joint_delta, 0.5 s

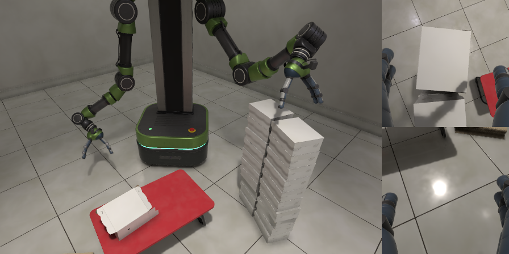R joints 59 2 62 44 -105 -18, 390 -391 237, 73 27 -63, 39 -92 5, 126, tips 0 -75 146, 12 74 147, -12 74 147. L joints 40 43 92 54 -113 89, 634 543 713, 48 15 -87, 30 -95 0, 126, tips 0 75 146, 12 -74 147, -12 -75 146. Torso joints 197. Camera 1405 204 1093, -84 -5 -54, -6 100 0

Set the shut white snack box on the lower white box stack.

L501502503503495505500t500500500i500501500m500501500
